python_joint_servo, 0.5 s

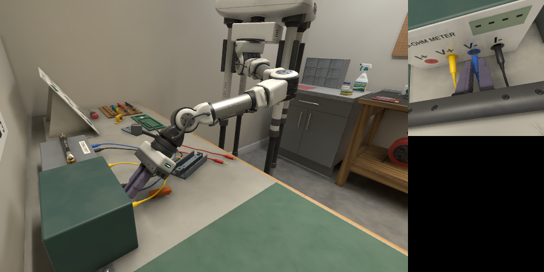R joints -44 84 100 79 113 35 -26, 977 -14 45, 67 -26 -69, -36 -93 0, 11. Torso joints 676. Base. Camera 1231 335 372, -80 -45 -40, -51 86 3
arm.servo_j([-0.767, 1.464, 1.749, 1.381, 1.975, 0.617, -0.459])
arm.gripper.move(0.011)
torso.move(0.676)
base.move(0.000, 0.000, 0.000)

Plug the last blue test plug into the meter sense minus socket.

arm.servo_j([-0.722, 1.447, 1.740, 1.309, 1.968, 0.587, -0.432])
arm.gripper.move(0.000)
